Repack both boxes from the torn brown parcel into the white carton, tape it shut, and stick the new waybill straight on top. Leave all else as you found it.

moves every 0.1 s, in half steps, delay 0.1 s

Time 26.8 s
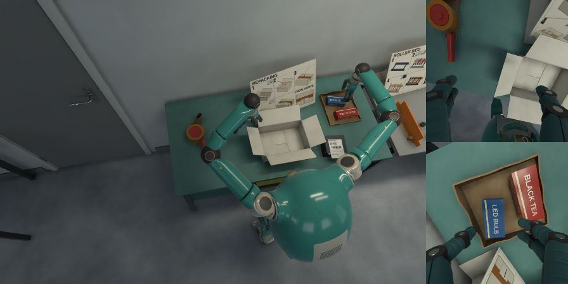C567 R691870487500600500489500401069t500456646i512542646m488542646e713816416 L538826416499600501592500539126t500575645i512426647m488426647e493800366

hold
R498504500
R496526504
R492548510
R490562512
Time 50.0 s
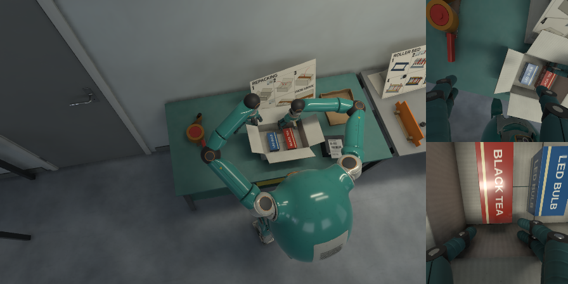C567 R605882442500600500402500482067t500457645i512542646m488542647e679826437 L538826416499600501592500539126t500575645i512426647m488426647e492800366

R504452486e504470498
R508428476e506464496
R512410474e506458494
R514404476e508456492
R512410478e504456492
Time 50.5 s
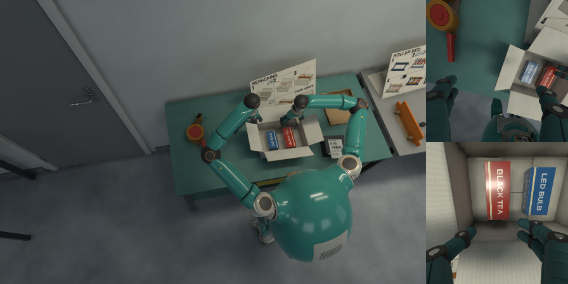C567 R606867439500600500402500482068t500457645i512542646m488542647e680818436 L538826416499600501592500539126t500575645i512426647m488426647e493800366

R510428484
R506452488
R502474494
hold
hold
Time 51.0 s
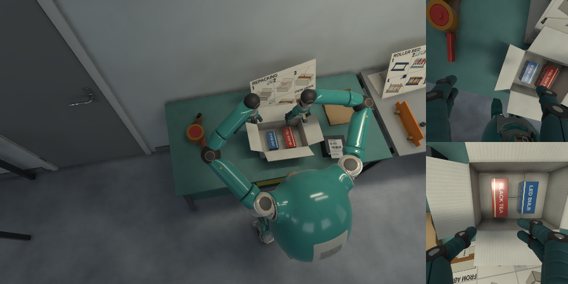C567 R608850436500600500402500482068t500457645i512542646m488542647e681810434 L538826416499600500592500539126t500575645i512426647m488426647e493800366

hold
B499501496
B496505485
B492511470
B489517455
B486521443
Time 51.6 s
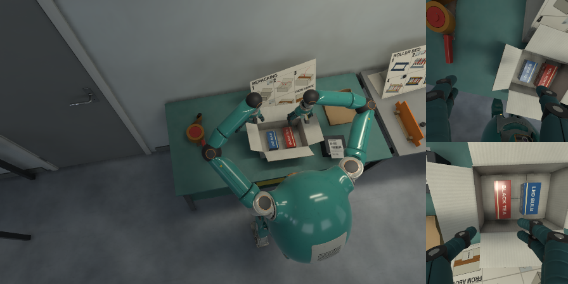C567 R612851434500600500401500487068t500457645i512542646m488542647e685810429 L541826418499600500594501534126t500575645i512426647m488426647e494800369

B484524435
B483525432
B484525432
B485524436
B487521443
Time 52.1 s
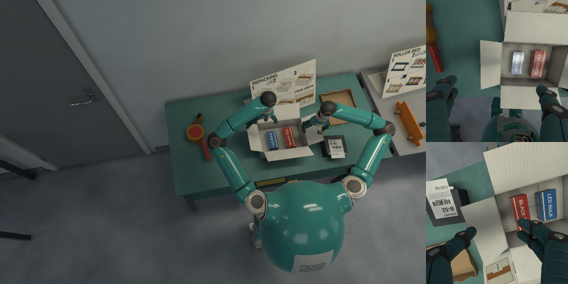C567 R631850417500600500401500511068t500457645i512542646m488542647e700810396 L558826419499600501599501511126t500575645i512426647m488426647e500800384

B489516455
B492511469
B496505485
hold
R502502502
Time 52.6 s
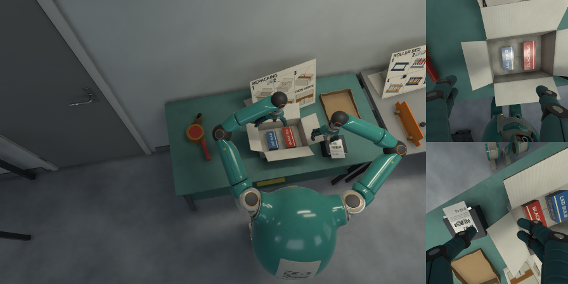C567 R640850405500600500403500526068t500457645i512542646m488542647e705810374 L568826418500600501600500496126t500575645i512426647m488426647e506800392

hold
hold
R502498504500496506500t500502500i500498500m500498500 L488504502500498492500e476500490
R508498512502490514500t500510500i500490500m500490500 L476512506500496482500e446512479
R512496518502486520500t500512500i500488500m500488500 L464518507500494472500e428528473
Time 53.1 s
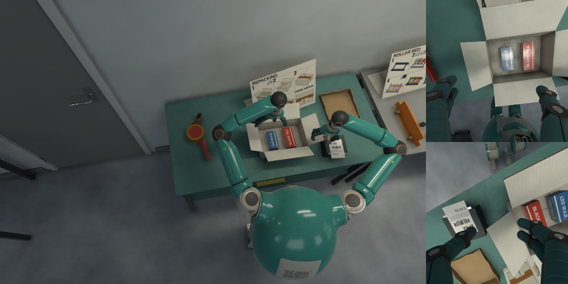C567 R640850406498600500403498524067t500457645i512542646m488542647e706810374 L567826418502600501600498497126t500575645i512426647m488426647e504800391

R514494522502484524500t500511500i500489500m500489500 L456520509501492466500e419536465
R516494522502484524500t500506499i500495499m500495499 L452522511501492464500e413536453
R516494522502482526500t500502500i500498500m500497500 L452522511503492464500
R516496524502482526500t500507499i500495499m500494499 L454524509503492466500
R516496524504482526500t500514497i500490498m500489498 L454524511501492466500
